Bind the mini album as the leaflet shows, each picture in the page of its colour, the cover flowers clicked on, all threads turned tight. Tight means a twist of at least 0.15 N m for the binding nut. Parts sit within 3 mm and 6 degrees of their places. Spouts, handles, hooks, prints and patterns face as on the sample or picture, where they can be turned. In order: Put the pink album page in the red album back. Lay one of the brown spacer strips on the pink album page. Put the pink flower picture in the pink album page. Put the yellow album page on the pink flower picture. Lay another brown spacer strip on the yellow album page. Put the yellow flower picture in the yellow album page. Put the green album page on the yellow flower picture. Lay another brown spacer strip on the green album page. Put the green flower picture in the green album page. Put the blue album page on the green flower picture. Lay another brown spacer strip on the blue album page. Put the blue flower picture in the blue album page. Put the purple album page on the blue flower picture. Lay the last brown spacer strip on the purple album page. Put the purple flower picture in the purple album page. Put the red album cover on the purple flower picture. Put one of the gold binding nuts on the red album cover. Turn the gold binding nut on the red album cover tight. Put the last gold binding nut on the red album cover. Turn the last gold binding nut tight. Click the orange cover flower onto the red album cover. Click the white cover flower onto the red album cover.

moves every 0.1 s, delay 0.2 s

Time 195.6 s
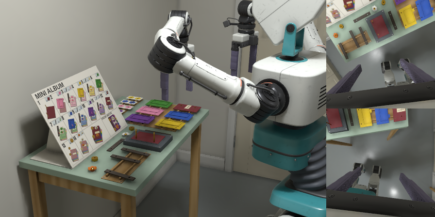C521 R582621657501600500565500576128e646566693 L514623602500600500564500577128e504567528

hold
R500500499
R499501496498501500500
R498503491495502501500
R496504486492504501500
R496504480489506501500
R494504474486508502500
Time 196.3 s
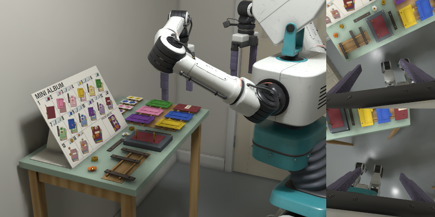C521 R582621655500600496566503575128e646567694 L514623602500600500564500577128e504567528

R493502468482511502500
R492500464479513500500
R490496460476515499500
R488490458473517498500e505513506
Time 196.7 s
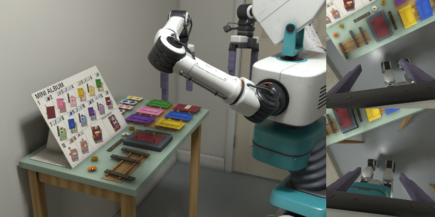C521 R579623643496597475574519564128e647571696 L514623602500600500564500577128e504567528

R486483458470520496500
R483476459468522493500
R480469464465524490500
R476462471462527487500
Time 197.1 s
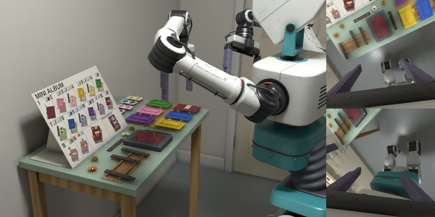C521 R574618625489580441589534531128e648577698 L514623602500600500564500577128e504567528

R471457482459528484500
R466455495457529481500
R462457509455530477500
R459462524453530474500
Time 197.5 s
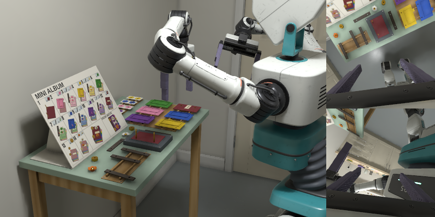C521 R564602612472542414596516477128e650585701 L514623602500600500564500577128e504567528

R456471540452529471500
R456485555450529469500
R458501566449529468500
R464519573449529467500
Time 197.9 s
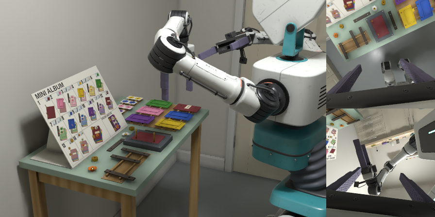C521 R545586622440500420569450448128e656594703 L514623602500600500564500577128e504567528

R472537576449529466500
R481552575449530466500
R489560571452530467500
R496562569457531470500
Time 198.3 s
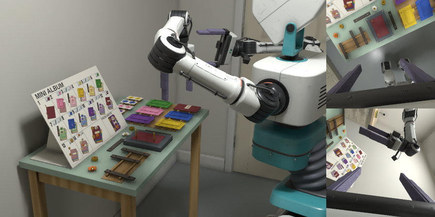C521 R529594653409493460511401492128e662603703 L514623602500600500564500577128e504567528

R504558569461532472500
R512553566465532475500
R520549560468533477500
R528545552470533478500e493494502
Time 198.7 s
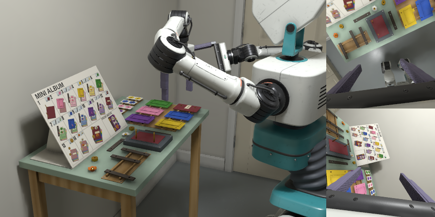C521 R527620684404527500479423560128e664606702 L514623602500600500564500577128e504567528

R535541542473532479500e494492501 Le501499500
R540538531475530480500
R542534520476529481500
R543528512478527481500
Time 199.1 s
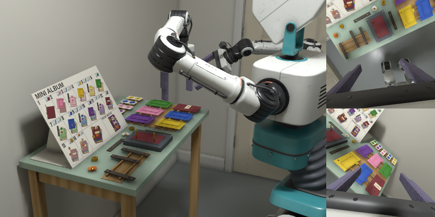C521 R538641707425563522499465594128e663604703 L514623602500600500564500577128e504567528

R543523505480525482500
R542517499482523483500
R540512496485520484500
R536507495487517485500
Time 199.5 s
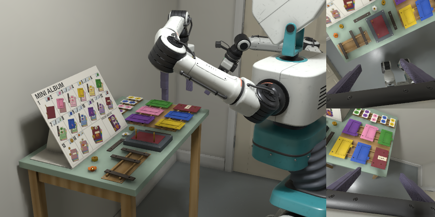C521 R557654713457588521533494594128e661603703 L514623602500600500564500577128e504567528

R531503494489515486500
R527500494491513488500
R524499495493511490500
R520498496494508492500
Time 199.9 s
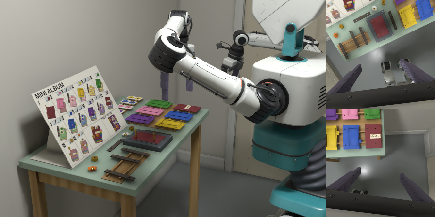C521 R573657711483598510558502582128e659601703 L514623602500600500564500577128e504567528

R515498496495506493500e495504501
R511498497496505495500e495504501
R507499498498503496500e498500500 Le499502500
hold
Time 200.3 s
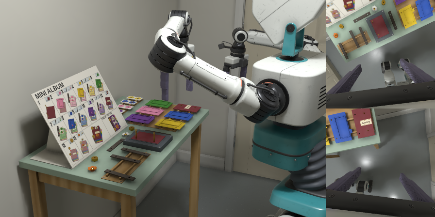C521 R582656709497600502569501573128e658602703 L514622602500600500564500577128e504567528

hold
R500499500500500500500
hold
hold
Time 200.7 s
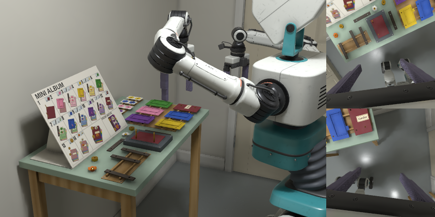C521 R584656709500600500571500571128e658602703 L514623602500600500564500577128e504567528

B503500502
B511500511
B524500523
B537501535
R497502501 B548502544
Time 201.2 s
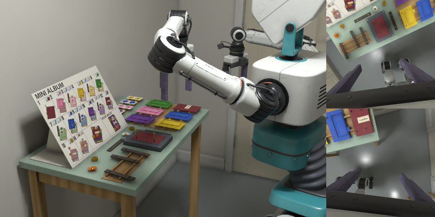C521 R581656709500600500570500572128e655602705 L513622601500600500563500577128e503567528

L498501499 B555503551
B559503555
B560503557
B558503555
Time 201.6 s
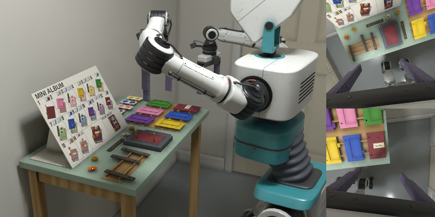C521 R547656715500600500560500580128e621602720 L493623599500600500553500585128e494567525

B553503550
B545502542
B534501533
L502499501 B522501522
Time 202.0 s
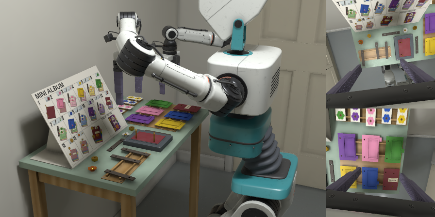C521 R503656715500600500545500589128e575602733 L469623592500600500538500593128e483567519

R502499500 B509500509
R502499500
hold
hold
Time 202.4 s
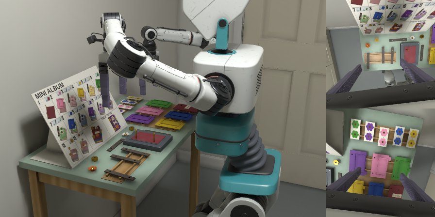C521 R484656713501600500539500592128e554602736 L459623588500600500531500595128e478567516

R499500500
hold
hold
R500505499500500500462 L499502501500498500460
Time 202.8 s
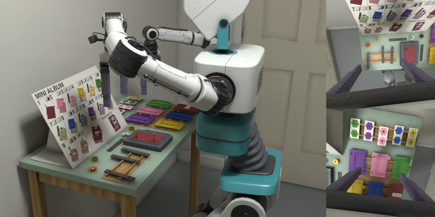C521 R485656713500600500539500592128e556602736 L460623588500600500531500595128e478567516

R500511499 L498505501500496500460
R500521498 L497509502500492500460
R499529497 L496513503500488500500
R499532497 L494516505500485500460
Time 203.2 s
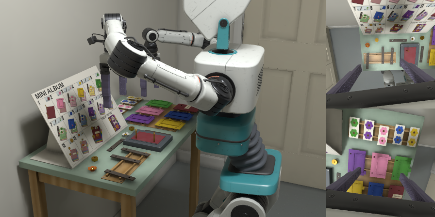C521 R485659713500600500539500592118e556602736 L460624588500600500527500596122e478567516

R500531498 L493518505500483500460
R500523498 L493519505500482500460
R500514498 L493519505500482500460
R499506499 L493518505500483500460e497501506
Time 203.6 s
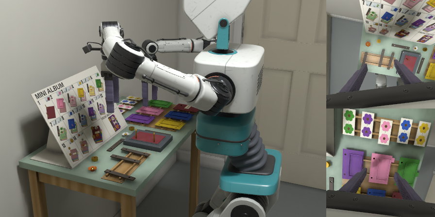C521 R485673712500600500539500592090e556607736 L457631590500600500503500600088e476569518

R500502500 L493518505501483500465e498500505
L493518505501482501500
L493519505500482500500
L493519505500483500500
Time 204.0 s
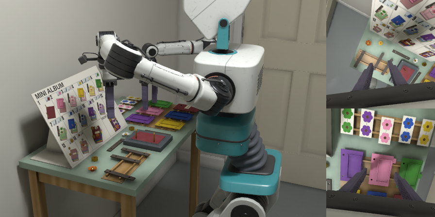C521 R485675712500600500539500592090e556608736 L454640593500600500475500597046e475570520

L493519505500483500500
L493518505500482500500
L493518505500482501500
L493518505500483501500
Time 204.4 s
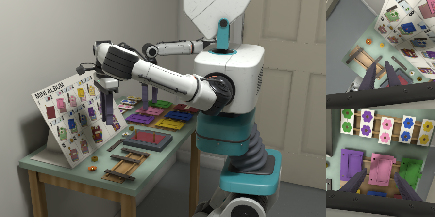C521 R485675712500600500539500592090e556608736 L451648595501600500450501587030e473572523

L494519505500483500500
L493519505501482500500e497502508
L493518505501482500500e497502508
L493518505500483500500
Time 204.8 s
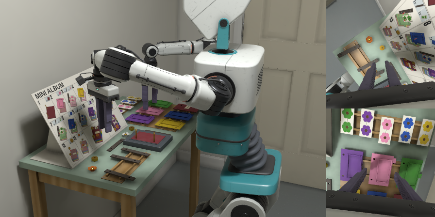C521 R485675712500600500539500592090e556608736 L448657597500600499428501570030e470574527

L493521505500483500500
L494524505500485501500
L495525504500488501500
L497521502500492500500
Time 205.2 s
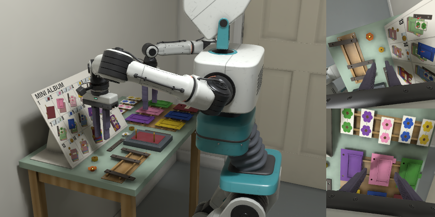C521 R485675712500600500539500592090e556608736 L445666599501600500412501548030e468576531

L499514501
L500507500
hold
hold
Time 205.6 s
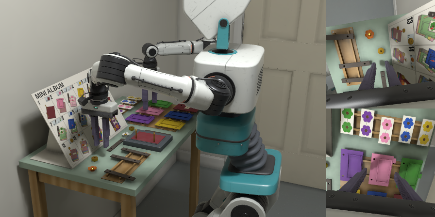C521 R485675712500600500539500592090e556608736 L444674600501600499408501539030e466580534

R500504500
R500508500
R499512500
R499514500
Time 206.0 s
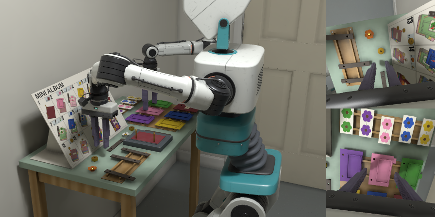C521 R485677712500600500539500592090e556609736 L444674600500600500408500540030e466581534

R500512500
R500508500
R500504500
hold
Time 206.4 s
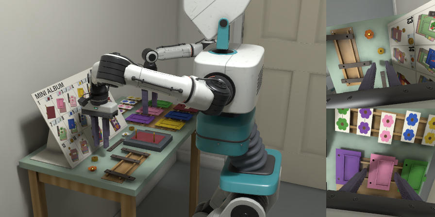C521 R485682712500600500539500592090e556611736 L444674600500600500408500540030e466580534

hold
R500500500500500500484
hold
hold
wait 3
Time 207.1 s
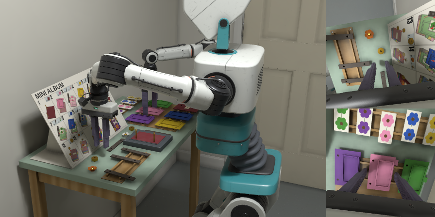C521 R485682712500600500539500592085e556611736 L444674600500600500408500540030e466580533

R500497500
R500491500
R500481499
R500470497e500487501
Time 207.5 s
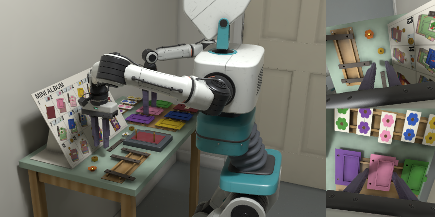C521 R485681712500600500539500592078e556611736 L444674600500600500408500540030e466580534

R500466486
R500471470
R500481457
R500492450
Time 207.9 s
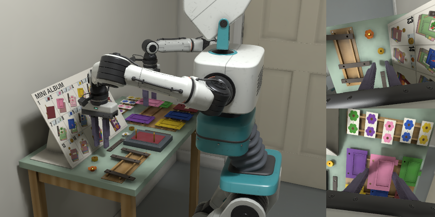C521 R485669707500600500539500592078e555606736 L444674600500600500408500540030e466581534

R500498447
R500501447e471498488
R500501448e470497485
R500500448
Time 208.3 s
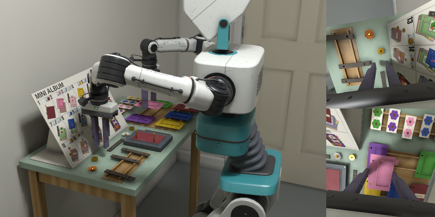C521 R485665685500600501539499592078e545605732 L444674600500600500408500540030e466581533

R500500447
R500500447
R500500447
R500500447
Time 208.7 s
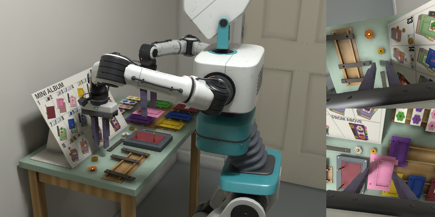C521 R486666661500600501539499592078e530605724 L444674600500600500408500540030e466580534

R500500450e470498468
R500501456e476496470
R499503467
R500507482 L500500500
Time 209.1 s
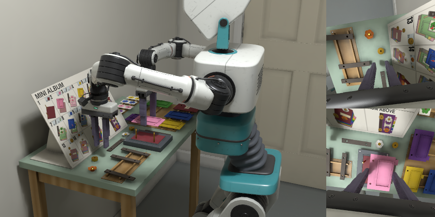C521 R486665639500600501539499592078e516604709 L444674600500600500408500540030e466580534

R500507493
hold
R500501500
hold
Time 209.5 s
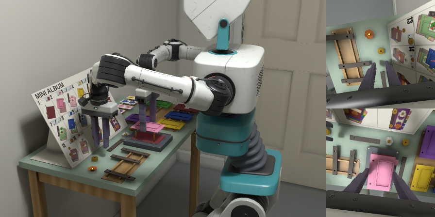C521 R486668632500600500539499592078e511605702 L444674600500600500408500540030e466581533

hold
R500501501
R500503501
R501505501
R501506501
R500504500
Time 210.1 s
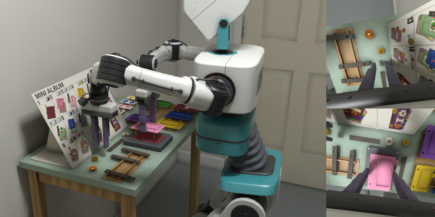C521 R486669632500600500539500592078e511605703 L444674600500600500408500540030e466581533

R500502500
hold
hold
hold
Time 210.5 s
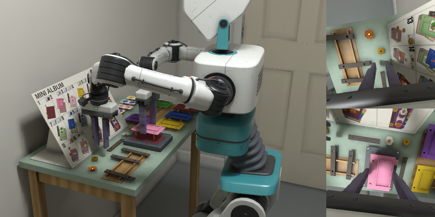C521 R486670632500600500539500592078e511606703 L444674600500600500408500540030e466581533

R500504500
R500510500
R500516500
R500519500
